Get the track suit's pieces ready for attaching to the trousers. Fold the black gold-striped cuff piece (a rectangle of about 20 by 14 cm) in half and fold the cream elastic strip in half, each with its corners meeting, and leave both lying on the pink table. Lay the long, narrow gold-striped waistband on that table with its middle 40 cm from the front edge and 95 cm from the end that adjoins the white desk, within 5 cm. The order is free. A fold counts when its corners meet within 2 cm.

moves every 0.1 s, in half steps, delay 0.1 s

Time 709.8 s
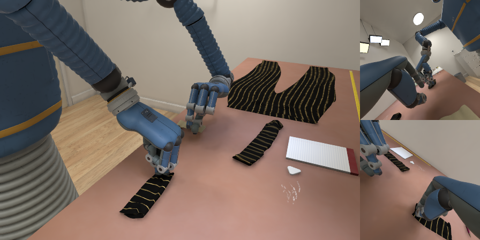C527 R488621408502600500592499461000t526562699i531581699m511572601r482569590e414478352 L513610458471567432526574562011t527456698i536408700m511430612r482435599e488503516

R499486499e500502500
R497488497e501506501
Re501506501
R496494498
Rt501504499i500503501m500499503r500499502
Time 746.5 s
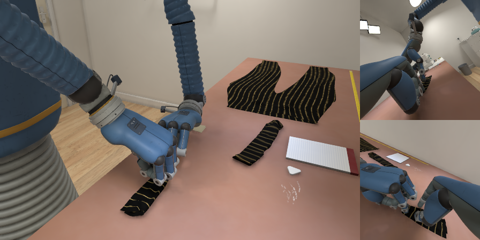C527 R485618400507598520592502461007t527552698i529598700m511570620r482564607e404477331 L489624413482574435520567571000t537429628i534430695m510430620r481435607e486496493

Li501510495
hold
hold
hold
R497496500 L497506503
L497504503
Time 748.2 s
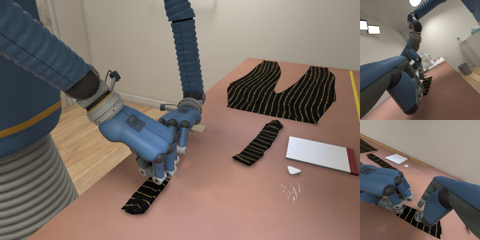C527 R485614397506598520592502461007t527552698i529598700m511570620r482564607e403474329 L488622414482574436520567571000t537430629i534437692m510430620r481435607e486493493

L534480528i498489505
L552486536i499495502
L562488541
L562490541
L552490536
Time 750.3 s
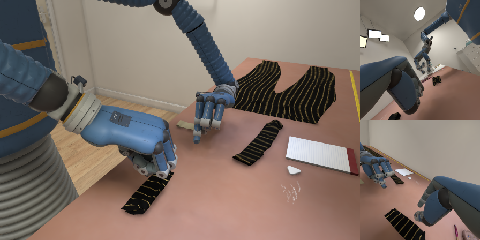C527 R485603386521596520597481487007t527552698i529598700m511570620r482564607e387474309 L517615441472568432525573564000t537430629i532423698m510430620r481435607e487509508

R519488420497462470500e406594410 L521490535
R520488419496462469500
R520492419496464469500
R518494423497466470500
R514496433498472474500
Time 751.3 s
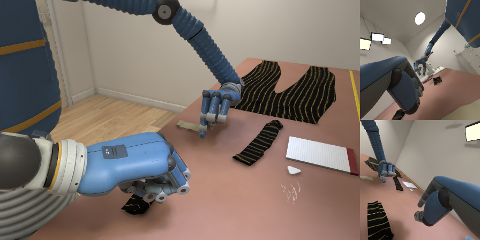C527 R493600363540588527585454526007t527552698i529598700m511570620r482564607e357503286 L522614448470566431526575560000t537430629i532423698m510430620r481435607e485518512

hold
L496494498
hold
hold
hold
R499496501
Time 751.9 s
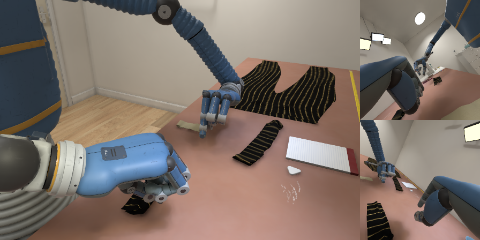C527 R493600363540587527584453526007t527552698i529598700m511570620r482564607e356505286 L522614448470566431526575561000t537430629i532423698m510430620r481435607e485518512

hold
hold
R487488495t500491501i499509500 L494484500503494500500
R474478489499502499500t500483500i498517499 L492470500506488497500
R456464479497502497500t500476500i498521500 L487450501511480498500
R443452471t500481500i499519500 L483436502514476498500
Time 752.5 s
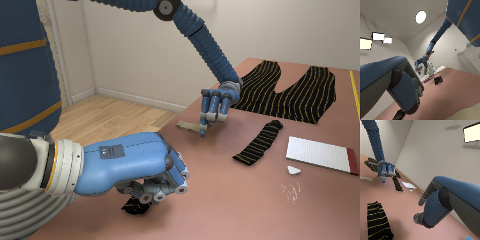C527 R492599362541587527584453526025t527540698i528610700m511570620r482564607e356504285 L522612448473567431524575562000t537430629i532423698m510430620r481435607e486515512

R432444465496502496500 L479422503519472496500
R424438462496502496500i499505500 L479412503521468497500e498326477
R419432460496502496500 L479404506524464497500e487318468
R417432460496502496500 L479398506526462498500
R422436460 L477396505526460498500
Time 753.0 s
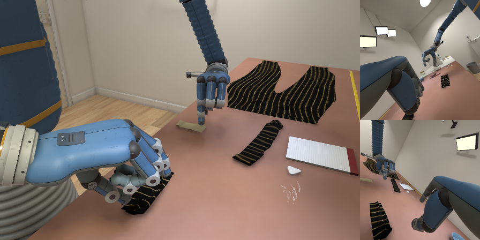C527 R481589356544586524583450525047t527525698i526625700m511570620r482564607e343496280 L520600448487574434512567573000t537430629i532423698m510430620r481435607e487482513

R436448469497500500500 L477398505526462498500
R454462477499500501500 L479410503523466498500
L483428505518474499500
L489450502511484500500
R496496498 L493470504
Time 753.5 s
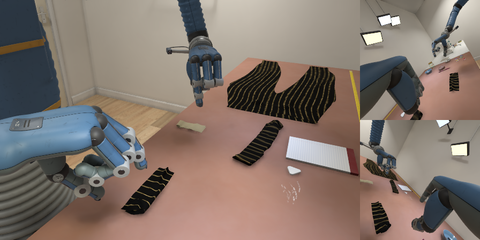C527 R470580351546586522583449525047t527525698i526625700m511570620r482564607e330488276 L518584450505583445493555583000t537430629i532423698m510430620r481435607e479448510

L496484501501498501500
hold
hold
hold
L497496500
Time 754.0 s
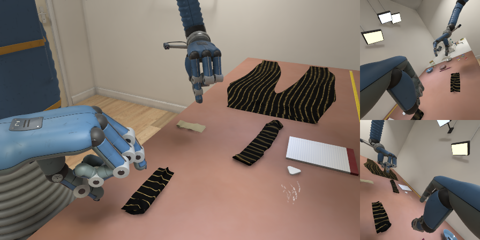C527 R470580350546586522583450525047t527525698i526625700m511570620r482564607e330488276 L517580450506585448490553584000t537430629i532423698m510430620r481435607e476443509

hold
Lt500499508i499492503m500500504
Lt497508539i497465507m499500524r500502514
Lt493541565i500435505m497473559r499493549
Lt491580556i503432499m497425571r496441581
Lt493575527i506456496m498409549r490407568
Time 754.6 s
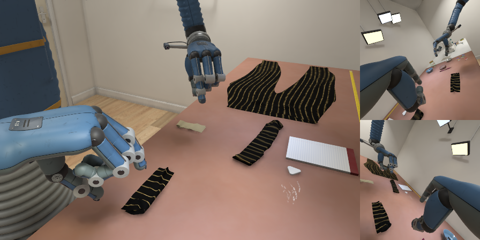C527 R470580350546586522583450525047t527525698i526625700m511570620r482564607e330487276 L517580450506585447490553584032t532453685i530372705m508417667r483435644e476443509

Lt497546501i506481496m500435517r499413532
Lt499515497i504483496m500473501r503458503
Lt500505498i502487496m500490499r504481497
Lr502490498
Lm500497500
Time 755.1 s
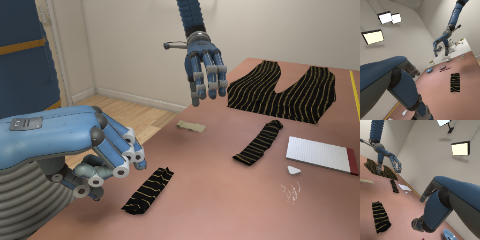C527 R470580350546586522583450525047t527525698i526625700m511570620r482564607e330487276 L517580450506585447490553584154t527516697i537338700m507334699r478336694e476443509

hold
hold
hold
hold
hold
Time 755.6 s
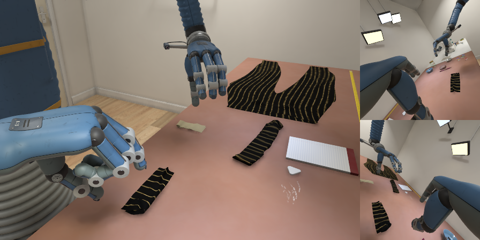C527 R470580350546586522583450525047t527525698i526625700m511570620r482564607e330487276 L517580450506585447490553584154t527517696i537338700m507332700r478331694e476443509

hold
hold
hold
hold
hold
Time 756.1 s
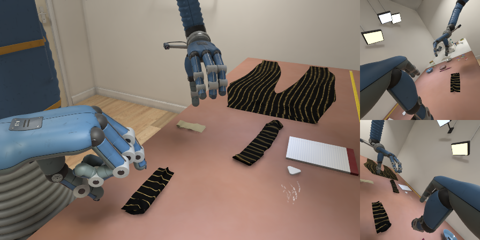C527 R470580350546586522583450525047t527525698i526625700m511570620r482564607e330487276 L517580450506585447490553584154t527517696i537338700m507332700r478331694e476443509

done
